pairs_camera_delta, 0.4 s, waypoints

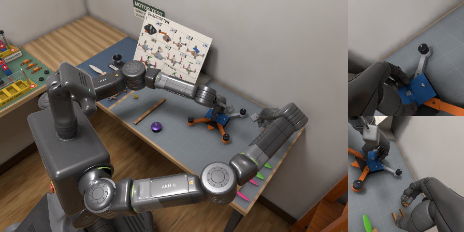R 346 52 1001, 0 65 76, 5 -76 65, 32, tips 15 23 124, 24 70 125, 7 70 125, -10 40 66, -21 39 60. L 199 -8 1185, 3 65 76, -58 63 -52, 41, tips 15 -18 124, 21 -74 125, 4 -76 125, -12 -71 121, -28 -74 109. Base. Camera 935, 0 -65 -76

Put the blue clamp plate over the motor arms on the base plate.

R: position x=+0 y=+0 z=+0 grip=-1 thumb thumb_x=+0 thumb_y=+0 thumb_z=+0 middle middle_x=+0 middle_y=+0 middle_z=+0 ring ring_x=+0 ring_y=+0 ring_z=-1 little little_x=+0 little_y=+0 little_z=+0 | L: position x=+0 y=+0 z=+0 rotation rx=-0.1 ry=-0.1 rz=+0.0 grip=+15 thumb thumb_x=+0 thumb_y=+8 thumb_z=+0 index index_x=+0 index_y=-8 index_z=+0 middle middle_x=+0 middle_y=-6 middle_z=+0 ring ring_x=+0 ring_y=-11 ring_z=+0 little little_x=+0 little_y=-10 little_z=+0 | base forward=+0 left=+0 turn_left=+0.0
